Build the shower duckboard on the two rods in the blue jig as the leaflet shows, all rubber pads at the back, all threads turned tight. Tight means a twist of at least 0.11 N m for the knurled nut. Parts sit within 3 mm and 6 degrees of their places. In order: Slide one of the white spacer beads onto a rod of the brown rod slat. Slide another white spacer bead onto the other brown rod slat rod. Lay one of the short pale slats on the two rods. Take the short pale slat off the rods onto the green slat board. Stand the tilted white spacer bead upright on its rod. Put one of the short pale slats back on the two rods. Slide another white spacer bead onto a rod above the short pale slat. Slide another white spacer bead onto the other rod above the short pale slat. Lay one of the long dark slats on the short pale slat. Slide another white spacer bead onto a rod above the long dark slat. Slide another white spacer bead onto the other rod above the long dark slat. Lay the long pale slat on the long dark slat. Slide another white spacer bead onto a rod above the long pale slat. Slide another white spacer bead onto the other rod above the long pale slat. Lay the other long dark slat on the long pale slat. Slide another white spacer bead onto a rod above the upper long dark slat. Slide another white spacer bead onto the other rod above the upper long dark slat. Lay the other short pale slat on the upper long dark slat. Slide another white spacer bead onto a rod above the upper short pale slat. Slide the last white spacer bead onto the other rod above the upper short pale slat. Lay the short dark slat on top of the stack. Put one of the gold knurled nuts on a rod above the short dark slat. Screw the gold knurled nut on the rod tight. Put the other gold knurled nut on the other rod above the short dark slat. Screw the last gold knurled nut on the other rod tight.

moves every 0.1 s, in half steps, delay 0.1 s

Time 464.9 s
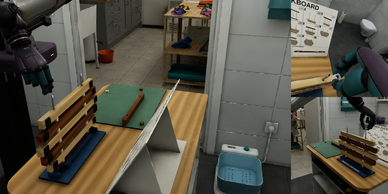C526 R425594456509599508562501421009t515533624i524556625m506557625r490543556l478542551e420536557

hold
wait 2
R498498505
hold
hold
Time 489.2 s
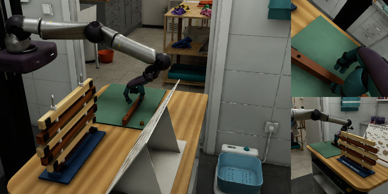C526 R488660562495600501404494527028t515526624i524568625m506568625r490540566l478539560e443587595

R497526499
R496522500
hold
hold
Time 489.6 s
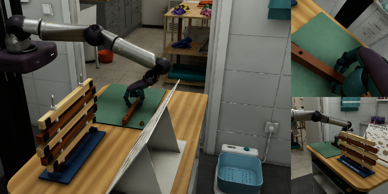C526 R488664562495600501404494528028t515526624i524568625m506568625r490540566l478539560e443589593

R497500499
Rt500511500i499489500m500489500
Rt500503500i499498500m500499500
Rt500502500i500497500m500497500
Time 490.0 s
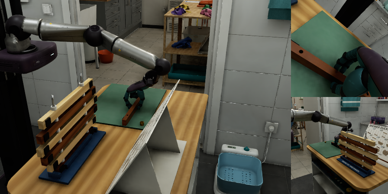C526 R488665562495600501404494528016t515531624i524563626m506563625r490540566l478539560e443590593

Rt500501500i500498500m500499500
Rt500508498i500494499m500494499r500500499l500500499
Rt501514496i499491498m500492498r500500497l501500497
Rt501516495i498491497m500492497
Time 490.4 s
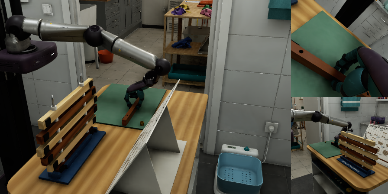C526 R488665562495600501404494528014t515532624i524561625m506562625r490540565l478539558e443590593

Rr500500497
Rt502516495i499491497r500500497l501501497
hold
Rr500500497
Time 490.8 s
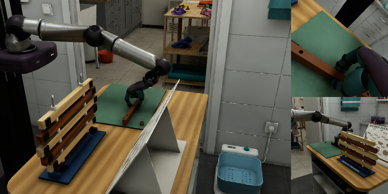C526 R488665562495600502404494528013t515533624i524561625m506561625r490540561l479540555e443590593

Rm499493497r500500497l500500498
hold
Rr500501498l500500498
R497490499
R497478499
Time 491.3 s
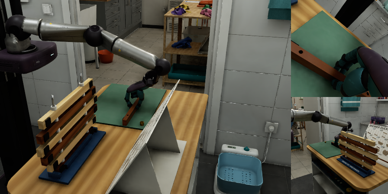C526 R488664562495600502404494528013t515533624i524561625m506561625r490541558l479540552e443589593

R496456500r499501499l500501499
R496432500
R490412491502494499500
R482400475500486500500r500501499l500501499e499428520
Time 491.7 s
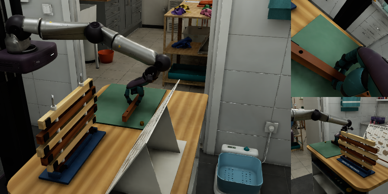C526 R487654562495600502404495527013t515533624i524561625m506561625r490541557l478541551e443582597

R469398456500476500500e496424525
R459400441500466500500
R450404429500460500500
R448404423500456500500
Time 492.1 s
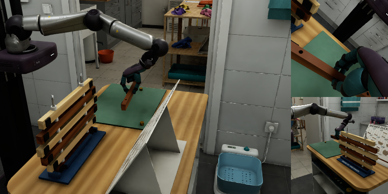C526 R481636552495600501401495509013t515533624i524561625m506561625r490542556l478542551e442568603

R447406421498454501500
R447406420498454501500
R447406420498454501500
R447404420499456503500
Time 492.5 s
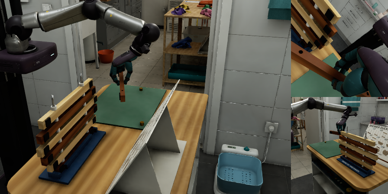C526 R472619538496600500402496481013t515533624i524561625m506561625r490542556l478542551e439557608

R447404421499456503500e480448514
R447404421498456501500e478446510
R447408421498454501500e476444509
R448412423498454501500e474442503
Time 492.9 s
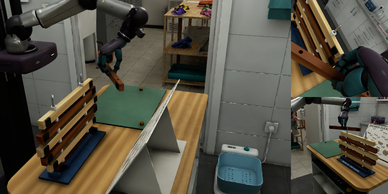C526 R464604525495600499409495458013t515533624i524561625m506561625r490542556l478542551e435546610

R453420430498454501500e473444502
R457432437498456501500
R464444443498456501500
R467456451498456501500
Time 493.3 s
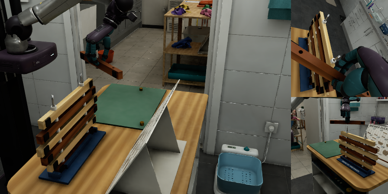C526 R455590512496600497427495432013t515533624i524561625m506561625r490542556l478542551e429536610

R472468459499454498500
R477480468499456498500
R481488473499456498500
R485496476498456501500
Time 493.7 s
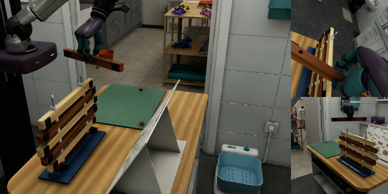C526 R452585506497600496446495416013t515533624i524561625m506561625r490542556l478542551e423527611

R483498478498456501500
R483498478498456501500
R483498478499456498500
R483498478499456498500
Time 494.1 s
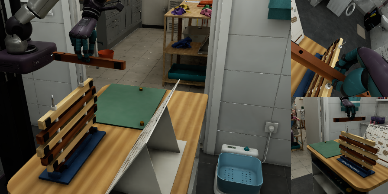C526 R449585502497600495472495404013t515533624i524561625m506561625r490542556l478542551e416519610

R482498479499456498500
R484500480500456500500
R483500478500456500500
R483498478500456500500
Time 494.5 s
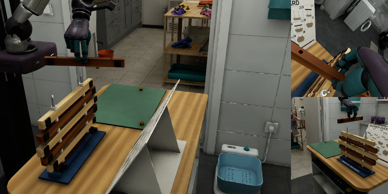C526 R447585498499600495499495400013t515533624i524561625m506561625r490542556l478542551e407510605

R483498478499456498500
R483498478499456498500
R484500480499456498500
R484498480500456500500
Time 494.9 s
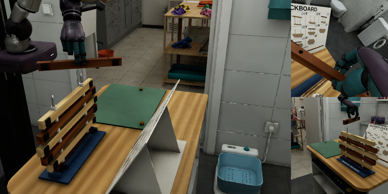C526 R444586494501600495527495404013t515533624i524561625m506561625r490542556l478542551e395503595

R484498480500456500500
R483496478501456497500
R483498478501456497500
R483496478499456498500
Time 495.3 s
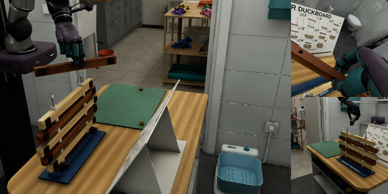C526 R441586490502600496555495417013t515533624i524561625m506561625r490542556l478542551e384499584

R484496480499454498500
R484496480499454498500
R484498480499456498500
R484498480500456500500
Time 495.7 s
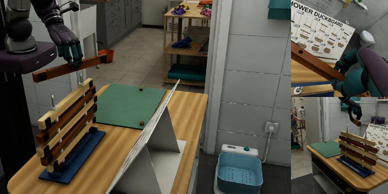C526 R439585486504600496574495433013t515533624i524561625m506561625r490542556l478542551e378499575

R484500480500456500500
R484498480500456500500
R484502480499458498500e500516455
R486510484499462498500
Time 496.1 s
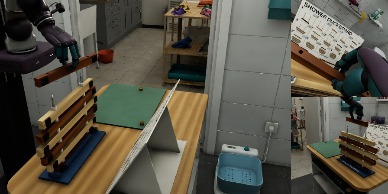C526 R437586482504600497591495459013t515533624i524561625m506561625r490542556l478542551e376501567

R489518489499472498500
R492524495500484500500
R495522498500492500500
R496514501
